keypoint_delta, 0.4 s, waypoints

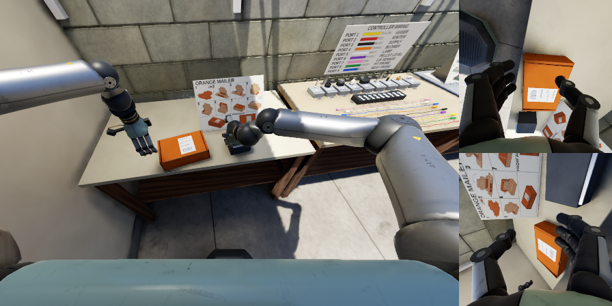R -3 494 522, -28 62 74, 22 79 -58, 68, tips 0 -44 145, 23 42 147, 0 42 146, -23 42 146. L -356 506 447, -1 100 7, -37 -7 93, 69, tips 0 44 145, 23 -42 147, 0 -43 147, -23 -42 147. Base. Head 0 52. Camera 1495, 0 79 62, 100 0 0

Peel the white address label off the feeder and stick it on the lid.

R500501501502496503502503498t500499500i500501500m500501500r500500500 L500501501498499504502499496t500501500i500500500m500499500r500500500 B501500500
